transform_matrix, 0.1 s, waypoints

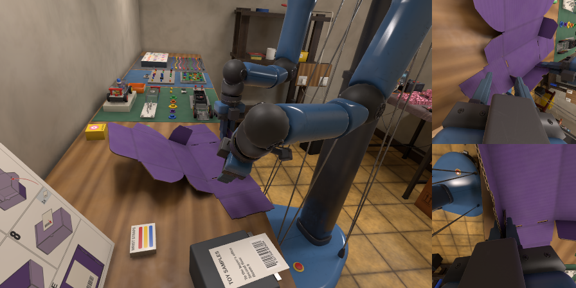R 406 -65 45, 4 1 -100, 100 0 4, 14. L 518 188 97, -3 -61 -79, -50 -68 54, 50. Base. Camera 752 641 441, -35 -80 -48, -93 37 7
right matrix: 0.002 0.999 0.038 0.406 1.000 -0.002 0.005 -0.065 0.005 0.038 -0.999 0.045; gripper: 0.014
left matrix: 0.867 -0.498 -0.027 0.518 -0.408 -0.677 -0.613 0.188 0.287 0.542 -0.790 0.097; gripper: 0.050
base: 0.000 0.000 0.000

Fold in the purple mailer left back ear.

right matrix: 0.003 1.000 0.030 0.406 1.000 -0.003 0.001 -0.065 0.001 0.030 -1.000 0.045; gripper: 0.000
left matrix: 0.995 -0.103 -0.008 0.568 -0.078 -0.691 -0.718 0.185 0.068 0.715 -0.696 0.089
